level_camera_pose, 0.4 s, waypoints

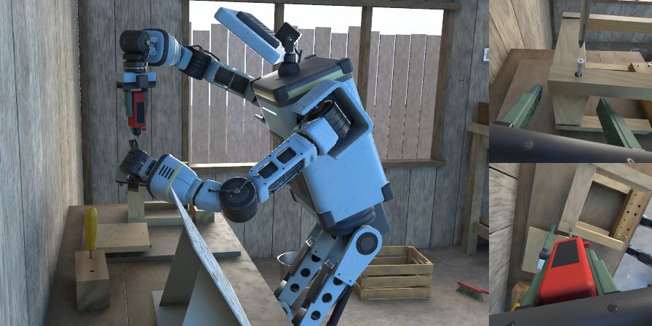R -321 233 1802, 0 100 2, 75 -1 66, 42. L -322 453 1780, -15 49 86, 98 15 9, 74. Base. Camera 1405, 0 21 98, 100 -2 0
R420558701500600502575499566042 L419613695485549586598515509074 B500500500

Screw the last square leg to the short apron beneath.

R420558701500600502575499566030 L418617702
